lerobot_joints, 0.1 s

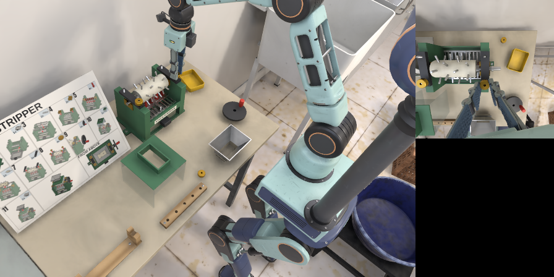R joints -3 31 -1 90 1 60 -13, 561 23 957, 0 1 -100, 26 -97 -1, 23. Torso joints 319. Base. Camera -7 683 1749, 31 -52 -80, -75 -64 13
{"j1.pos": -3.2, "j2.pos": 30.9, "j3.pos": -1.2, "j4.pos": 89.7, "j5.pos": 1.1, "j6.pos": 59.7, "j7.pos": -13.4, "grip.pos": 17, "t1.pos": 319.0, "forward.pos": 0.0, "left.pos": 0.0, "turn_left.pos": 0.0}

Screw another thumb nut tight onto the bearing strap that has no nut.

{"j1.pos": -3.2, "j2.pos": 31.2, "j3.pos": -1.2, "j4.pos": 90.1, "j5.pos": 1.1, "j6.pos": 58.9, "j7.pos": -13.4, "grip.pos": 0, "t1.pos": 319.0, "forward.pos": 0.1, "left.pos": 0.0, "turn_left.pos": 0.0}
